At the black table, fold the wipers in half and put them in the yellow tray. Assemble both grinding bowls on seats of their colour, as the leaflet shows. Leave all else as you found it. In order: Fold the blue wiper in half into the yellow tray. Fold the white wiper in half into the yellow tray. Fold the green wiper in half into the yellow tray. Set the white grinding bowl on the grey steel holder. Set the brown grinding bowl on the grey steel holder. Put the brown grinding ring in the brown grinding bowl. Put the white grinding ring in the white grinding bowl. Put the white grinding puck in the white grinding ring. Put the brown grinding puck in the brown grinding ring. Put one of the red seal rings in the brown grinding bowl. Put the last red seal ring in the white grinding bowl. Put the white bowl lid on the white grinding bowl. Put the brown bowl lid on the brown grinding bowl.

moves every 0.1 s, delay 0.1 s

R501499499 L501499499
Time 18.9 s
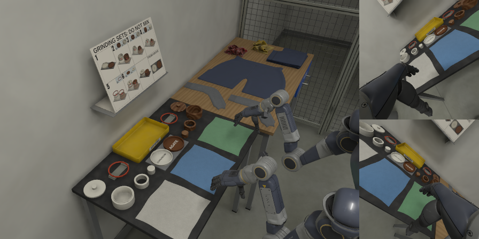C539 R585742532500600500413500550096t515488623i521606624m504606625r487607622l472604602e635754490 L551746439500600500587500450096t515512623i521394624m504394625r487393622l472396602e592761393

B502499500
B508497500
L500500500 B516494500
B525491500
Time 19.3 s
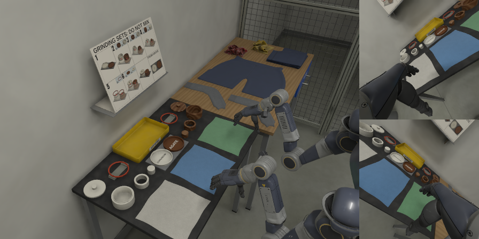C539 R584742534500600500413500550096t515488623i521606624m504606625r487607622l472604602e634754491 L550745441500600500587500450096t515512623i521394624m504394625r487393622l472396602e591761394

B532488500
B539486500
B544484500
B548483501
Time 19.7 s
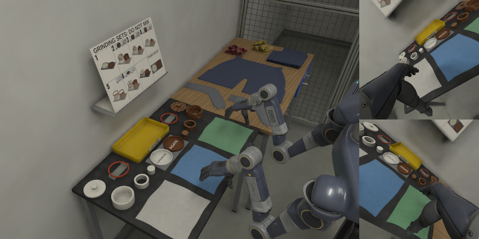C539 R573742547500600500413500550096t515488623i521606624m504606625r487607622l472604602e624754502 L539746454500600500587500450096t515512623i521394624m504394625r487393622l472396602e582761405

B552481501
B555480500
B556480500
B556480500
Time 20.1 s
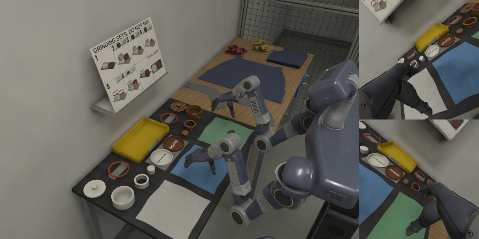C539 R556742565500600500413500549096t515488623i521606624m504606625r487607622l472604602e609754520 L523746472500600500587500450096t515512623i521394624m504394625r487393622l472396602e566761423

B556480500
B553480500
B549482500
B545484500
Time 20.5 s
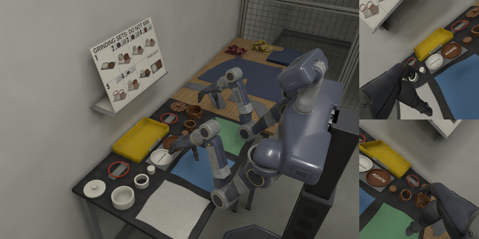C539 R540742585500600499413500549096t515488623i521606624m504606625r487607622l472604602e592754540 L506746492500600500587500450096t515512623i521394624m504394625r487393622l472396602e549761443

B540486501
B533488501
B526490500
B519493500
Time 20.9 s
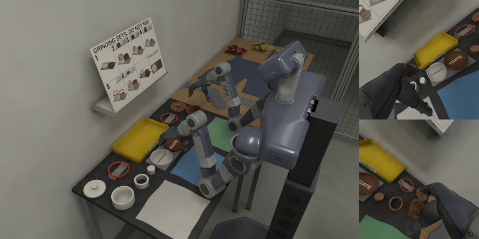C539 R528742599500600499413501549096t515488623i521606624m504606625r487607622l472604602e579754554 L494746506500600500587499451096t515512623i521394624m504394625r487393622l472396602e537761457

B511496500
hold
hold
R503502492t500502501i500498501m500498500r500498500l500498501 L504502496t500498501i500502501m500502500r500503500l500502501 B500500500
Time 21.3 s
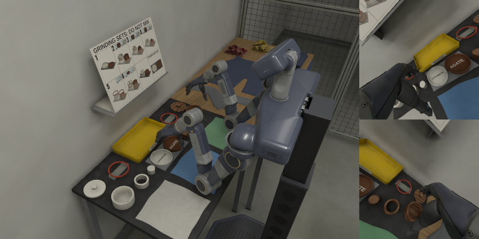C539 R525742602500600499413500549096t515488623i521606624m504606625r487607622l472604602e576754559 L492746509500600500587500451096t515512623i521394624m504394625r487393622l472396602e533761462

R504507487t500510501i500490501m500489500r500489500l500492504 L505506497501500500500t500490501i500510501m500511500r500511500l500508504
R504511482499500501500t500511501i500489501m500488500r500488500l500492504 L506510497t500489501i500511501m500512500r500512500l500508504
R506513477498501501500t500513500i500488500m500488500r500489500 L509512495501501499500t500487500i500512500m500512500r500512500
R509514472499501501500t500512500i500489500m500488500r500488500l501494503 L512513492502501499500t500488500i500511500m500512500r500512500l501506503
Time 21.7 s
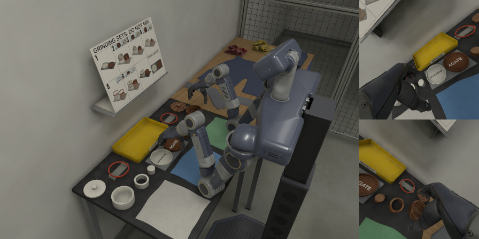C539 R527746596499600499413500550082t515498624i521595626m504595625r488595622l472597606e578757555 L494749507500600500587500450081t515501624i521405626m504405625r488405622l472403606e536763459

R510515470499501502500t500508500i500494500m500493500r500493500l501490503 L513514492t500492500i500506500m500507500r500506500l501510503
R510516470t500510500i500495500r500493500l500491502 L514515492502501500500t500490500i500505500r500506500l500510502
R509517470499500501500t500504500m500497500r500497500l500495501 L513515493502501500500t500497500m500503500r500503500l500505501
R509517470498500501500t500507500i500497500r500497500l500498500 L512515493502501499500t500493500i500504500r500504500l500502500
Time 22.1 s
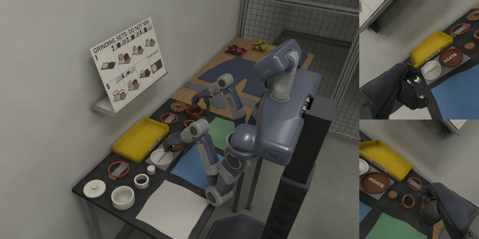C539 R531753583497600498414499551060t515511624i521585626m504587625r488585622l472586609e587764545 L500756504501600503586501449060t515489624i521415626m504413625r488415622l472414609e544766451

R509516470498501501500t501519497i500490499m500493499 L512515493502501499500t501481497i500510499m500507499r500502500
R509516470499501501500t500503500i500498500m500499500 L513515492502500500500t500497500i500502500m500501500
R509516470499500502500t500493500m500499500 L513515492502500500500t500507500m500501500
R510516470498500502500 L513515493502501499500m500499500
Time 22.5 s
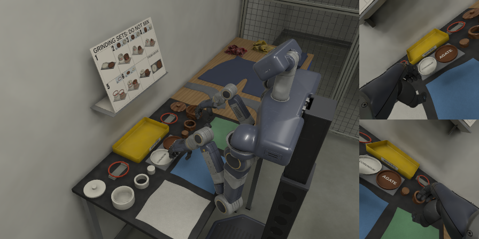C539 R535760570495600496414498552046t515521624i521580625m504582625r488583622l473585609e600768535 L505762502502600506586502448045t516480624i521420625m504418625r488417622l473416609e553768441

R510517471 L513514493502501499500
R509517471499501501500 L512515493502501500500i500499500
R509516470499501501500 L512515493502501500500
R510516470498501501500 L513515493502500499500
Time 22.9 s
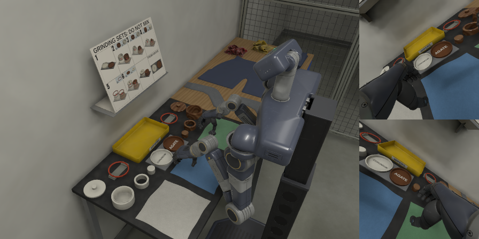C539 R539768557493600494415497552055t515512624i521582626m504582625r488583622l473585609e617768526 L510769499503600509585502447055t515488624i521418626m504418625r488417622l473416609e563768431

R510517470498501502500 L513515493502500499500
R509517470 L513515493502501500500
R509516471499500501500 L513514493502501500500
R509514474499500502500 L512513493
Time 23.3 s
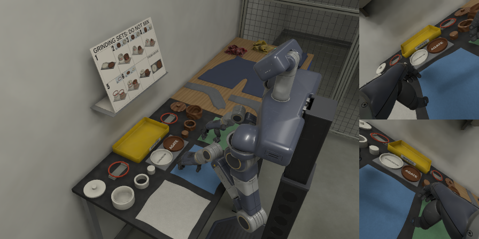C539 R543775544491599492415497553055t515512624i521582626m504582625r488583622l473585609e635763521 L516776496504599512584503446056t515488624i521418626m504418625r488417622l473416609e573765420

R508513477 L510512494501500500500
R505510482499500501500 L507509496501501500500
R503507488 L505506497
R502504494
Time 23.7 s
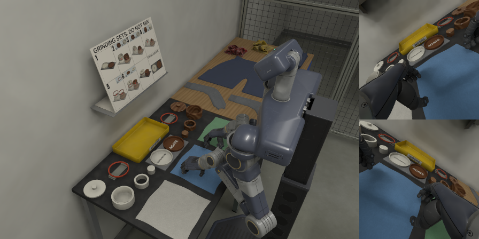C539 R545780535489599491416496554055t515512624i521582626m504582625r488583622l473585609e646758519 L520780494504599513584504446056t515488624i521418626m504418625r488417622l473416609e580760413

hold
L500500500
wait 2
R500501500 L500502500
R500503500 L500504500
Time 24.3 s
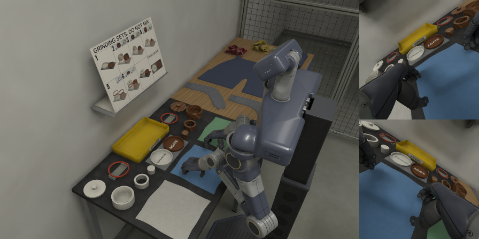C539 R546781534489599490416496554055t515512624i521582626m504582625r488583622l473585609e647757519 L520781494504599513584504446056t515488624i521418626m504418625r488417622l473416609e580760412

R500506501500501499500 L500506500500499499500
R499508501499501499500 L499507501
R499508501 L499508501500500499500
R499508502 L499509501
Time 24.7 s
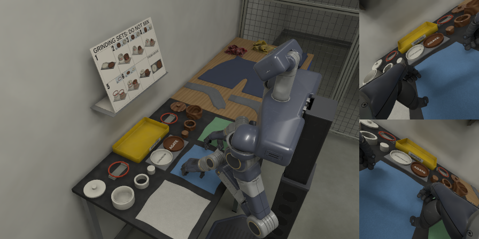C539 R545784534490599490416497554055t515512624i521582626m504582625r488583622l473585609e647757519 L520784494505599513584503446056t515488624i521418626m504418625r488417622l473416609e581759412

R500508501 L499508501
R500507500500500499500 L500507501
R500505500 L500505501500500499500
R499504501 L500503500
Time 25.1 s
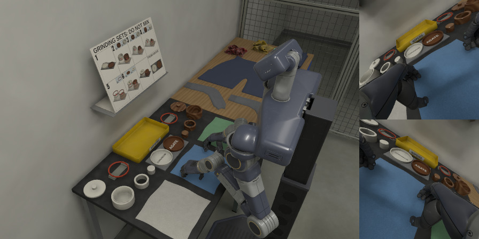C539 R545787535491599490416498554055t515512624i521582626m504582625r488583622l473585609e647757519 L519787494506599513584502446056t515488624i521418626m504418625r488417622l473416609e581759412

hold
hold
L501500500
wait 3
R501500499 L500501500
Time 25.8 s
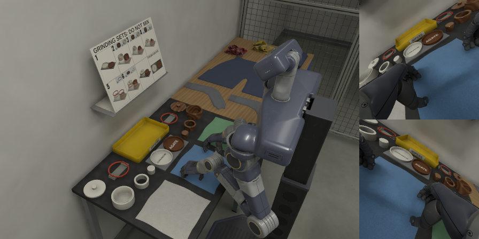C539 R545788535491599490416498554055t515512624i521582626m504582625r488583622l473585609e647757519 L519788495507599513584502446056t515488624i521418626m504418625r488417622l473416609e581759412

R501502499 L500502500
R500503499 L501503500
R500504500 L501503500
R500504500 L501503501
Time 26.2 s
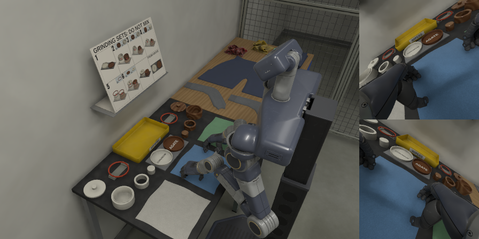C539 R545789535491599490416498554055t515512624i521582626m504582625r488583622l473585609e648757519 L519789495507599513584502446056t515488624i521418626m504418625r488417622l473416609e581759412

R500504499 L501503501
R500503499 L500504500
R500503499 L500504500
R500504499 L501505500
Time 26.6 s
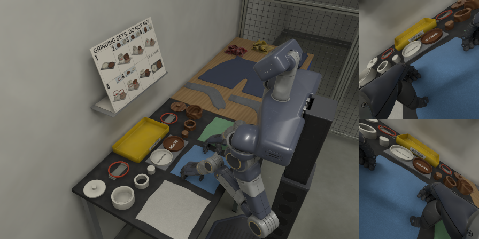C539 R545790535491599490416498554055t515512624i521582626m504582625r488583622l473585609e648757518 L519791495506599513584502446055t515488624i521418626m504418625r488417622l473416609e581759411

Rm500501501 Lm500499501
Lt500500501
R500504499t500499501 L501504500
hold
R501504499499500499500m500502501 Lm500499501
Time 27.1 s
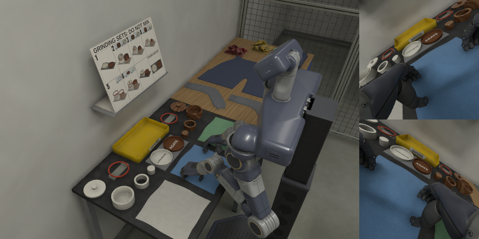C539 R544791535490599490416497554055t515512624i521582626m504581625r488583622l473585609e648757518 L519790495506599513584502446055t515488625i521418626m504418625r488417622l473416609e581759411

hold
Rm501502501 Lm500498501
hold
Rt500504500i500495500m500496501r500495500l500495500 Lt500496500i500505500m500504501r500505500l500505500
Lm500505500
Ri500495500m500495500r500495500l500496500 L501504499i500505500r500505500l500504500
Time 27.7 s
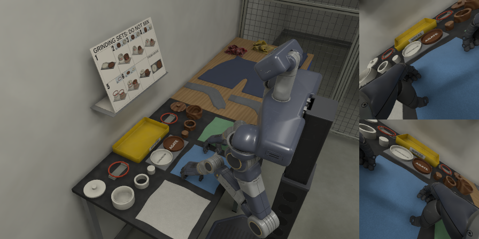C539 R544790535490599490416498555053t515512625i521579626m504581625r488580622l473582609e648757518 L519790495506599514584502446054t515488625i521420626m504419625r488420622l473419609e581759411

Rt500504500i500495500m500495500r500495500l500495500 Li500505500m500501500r500505500l500504500
R501504499i500495500m500499500r500495500 Lt500496500i500505500r500505500l500505500
Rt500505500i500494500r500495500l500496500 Lt500495500i500506500r500505500
Ri500494500r500495500l500495500 Li500506500m500501500r500505500l500505500
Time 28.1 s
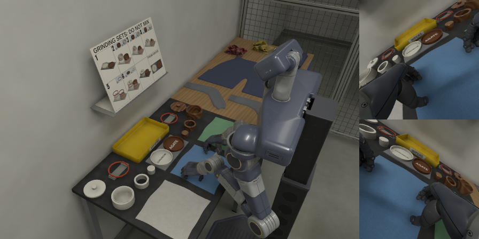C539 R544790535490599490416498554049t515513625i521573626m504581625r488574622l473576609e648757518 L519790495506599514584502446050t515488625i521427626m504418625r488426622l473424609e581759411

Rt500506500i500494500m501500500r500495500 Lt500495500i500506500m500501500r500505500l500505500
Ri500494500r500495500l500495500 L500505500t500495500i500506500m500501500r500505500l500505500
Rt500507499i500494500r500495500l500495500 Lt500494500i500506500m500501500r500505500l500505500
Ri500494500m500500501r500495500l500495500 Lt500498499i500506499r500505500l500505500
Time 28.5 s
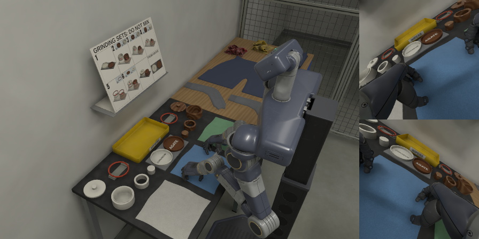C539 R545790535491599490416498555044t515515625i521565626m504582625r488568622l472570609e648757518 L519790495506599514584502446046t515487625i521435626m504418625r488433622l472430609e581759411

Rt500508499i500494499r500495500l500495500 L500504500i500506499m500500501r500505500l500505500
R500504499t500506500i500494500r500494500l500495500 Li500505500r500505500l500505500
Rt500505500i500495500m500501500r500494500l500495500 Lr500505500l500505500
R500505499t500505500i500495500r500494500l500495500 L501505499i500504500m500499500r500505500l500505500
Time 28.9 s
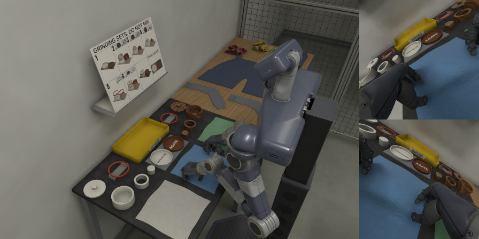C539 R544790535490599490416497555034t515521624i521558626m504582625r488561622l472564609e648757518 L519790495506599514584502446041t515486624i521442625m504419625r488439622l472437609e581759411

R500505499t500506500i500494500r500494500l500495500 Li500505500r500505500l500506500
R500504499t500506500i500495500r500494499l500494500 Li500505500r500506500l500506500
Rt500502500i500494499r500498499l500494500 Li500505500r500501499l501506500
Rt500509498m500498500r500503499l500503500 L502505499i500505499l501506500
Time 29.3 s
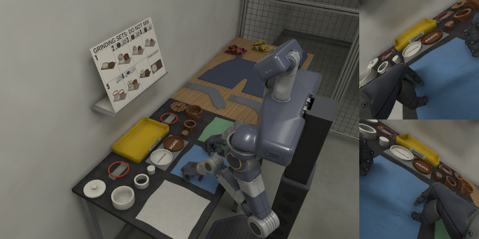C539 R544790535491599490416498554029t515523625i521551626m504582625r487557622l472557609e648757518 L519790495505599514584503446039t515486624i521447626m504418625r487442622l472444609e581759411

Rt501522494i499490496m500494500l501507500 Li500505499l500506500
Rt503533488i498486493m500491499 Lt500491500i500502499m500502500r500497500l499496500
R501503500t503530487i498485492m500489498r501496499l500502500 Lt501478497i499507497m500506500l500488500
R501504500m500490498r501496499l500499500 Lt503466492i498513494m500510499r500501499
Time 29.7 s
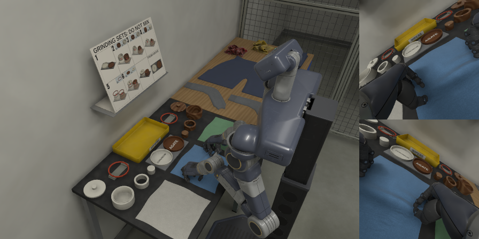C539 R544791534491599490416498554007t516540621i522545624m504577624r487560622l473562609e648757518 L519791495506599514584502446034t515484624i521452624m504417625r487440621l472446610e581759411

Rt504517492l500498500 Lt503466489i498515493m500513498r500504499l501495500
Rt506515494i497485492m500496500r500497499l500497500 Li498512494m500514498l500502500
R502504498l500497500 Lt503480492m500512498l500505500
Rt507513494m500497500l500497500 Lt504481492i497514492m500510499r500502500l500505500
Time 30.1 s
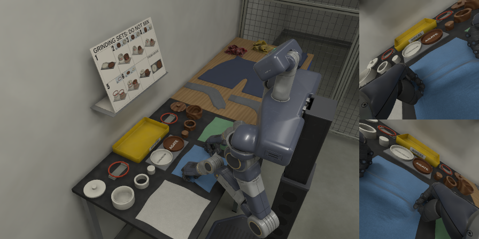C539 R544791535491599490416498554000t511550617i521542622m504570623r488558621l472559609e648757518 L519791495506599514584503446006t514462620i521456623m504426624r488443620l472440610e581759411

Rt507514494m501497500l500497500 L502504498t505480492i498515492m500509499l500504500
Lt505480491m500508499r500502500l500503500
Rm500497500 L502505499t505480491m500508499l500503500
R502504498t507513493m500497500l500499500 Lt505480491m500508499r500502500
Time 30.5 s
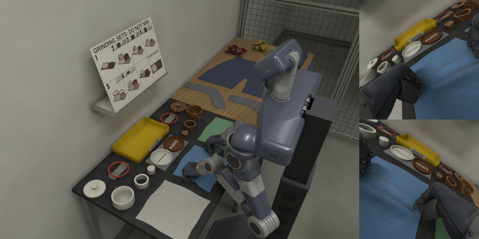C539 R544791535490599490416497554000t511552618i521542623m504568623r488557620l472556609e648757518 L519791496506599514584503446002t513460620i521455624m504430624r488445620l472445610e582759411

Rt507513493
Lt505480491m500508499l501501500
Lr500502500
R503505498 Ll500501500
Lt506482491m501508498l500502499
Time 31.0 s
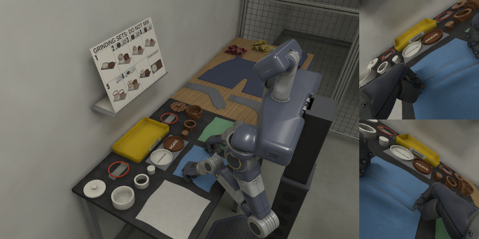C539 R544791535490599490416497554000t511552617i521542623m504568623r488557620l472555609e648757518 L519791496505599514584503446000t511456619i521456623m504431624r488448620l473447610e581759411

R503504498 L503505497t507485493m501508498r500502499
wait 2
R503505498
hold
R503504498 Lm500507499
L502505498
Ll500501500
R503505498 L503505498
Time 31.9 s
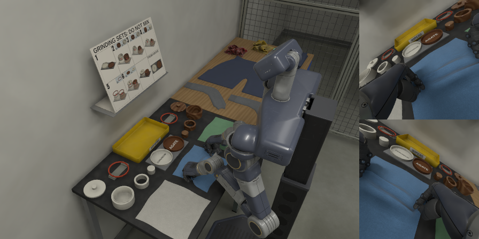C539 R544791535490599490416497554000t511552617i521542623m504568623r488557620l472555609e648757518 L519791496505599514584503446000t511452618i521458622m505434623r488450620l472450609e582759411

Lt507486494
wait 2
Lt507486493
R503504498 L503504498
R503502498 L503502498
R503499498 L503500498
R502496499r500499500 L502497498m500506499
R501493500r500499500 L501493499t507489494i498511494m500503499r500500501l500501500
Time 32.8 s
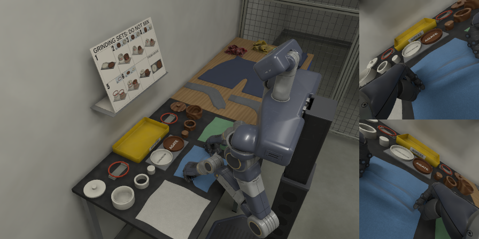C539 R544791534491599490416498554000t511552617i521542623m504567623r488556620l472555609e648757518 L519791495506599513584502446000t511451618i521458622m505437623r488450620l472450609e581759411

R500491500t507513493m500499500l500499500 L500491500t506496499i499507497m500501500r500499501
R500491500r500499500 L500490500t505502502i499503499m500499501
R500491500 L500490500i500504498
R500492499t504489507i500504502m500499502r500498501l500494500 L500492500t507500500
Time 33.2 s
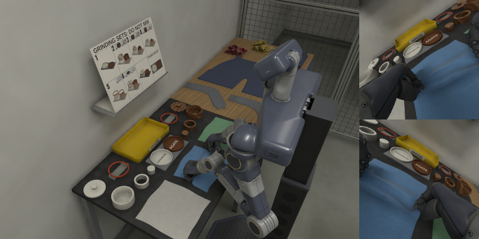C539 R545787534491599489416498554000t511552617i521542623m504565623r488555620l472554609e647757519 L519787495507599513584502446000t509453619i519457623m505438624r488449620l472451609e581760412

Lt507496499i500505498
Rt504492505i500506502m500498501r500497501l501500499 Lt505510504i501494502m499498501r500499501
Rt505496503m500496500 Lt505506504m499503501r500503501
R500499500 L500499500t505505504i500494502r500501501l500499501
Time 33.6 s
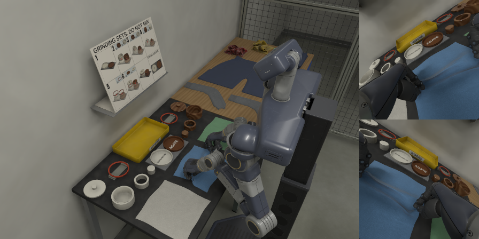C539 R544785534491599489416498554000t510547622i521546624m504564625r488553621l472550609e646758519 L519785495507599513584502446000t510455620i521458623m504437625r488449621l472451609e580760413

R500497500t505496502m500496500 L500497500t505503503i500493503m500505500l500496500
R501494500t504496501i501504501m500496500 L501494500t505502503m500505500r500499500
R501493499m500496500 L501492500m500505500
R501491499m500496500 L501491500t504504502i501496501m500505500
